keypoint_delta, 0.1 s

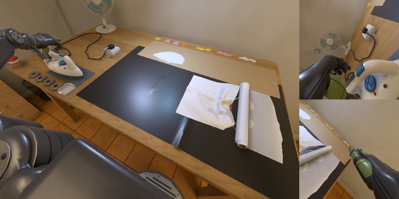R 581 296 153, 6 96 27, 22 -27 94, 30, tips 55 104 74, 27 143 97, 4 154 102, -18 145 97, -39 120 89. L -526 344 627, -32 84 44, -46 27 -85, 64, tips 15 -7 125, 21 -87 126, 4 -87 125, -13 -87 121, -27 -86 110. Head 29 50. Camera 1256, 0 77 64, 100 0 0

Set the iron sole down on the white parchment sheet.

R500500500501499505499501496t500500500i501500500m500499501r500500500l500500500 L489520513508497514498504488t501485499i500506500m500504499r500503500l499499499
